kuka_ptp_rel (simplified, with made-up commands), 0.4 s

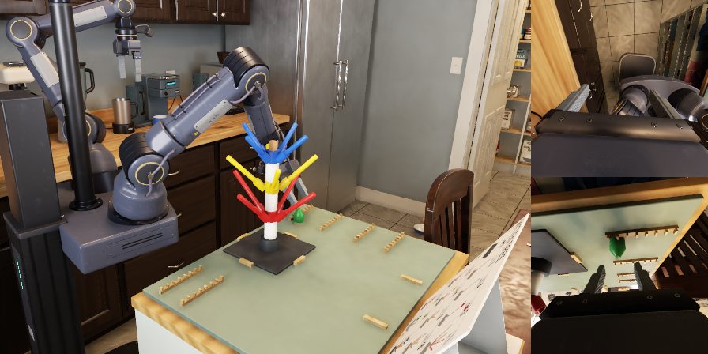R joints 14 41 17 104 -83 69 136, 487 -349 82, 11 -61 -79, 99 17 1, 52. L joints -33 -18 -6 99 -21 107 23, 251 251 407, 0 0 -100, 0 -100 0, 110. Torso joints 584. Base. Camera -404 -1168 580, 64 70 -33, 74 -67 2

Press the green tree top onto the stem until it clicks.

R: PTP_REL {A1 1.04, A2 2.38, A3 0.43, A4 0.02, A5 -2.01, A6 -0.11, A7 2.00}
L: PTP_REL {A1 0.01, A2 -0.02, A3 -0.03, A4 0.09, A5 -0.01, A6 -0.08, A7 -0.01}
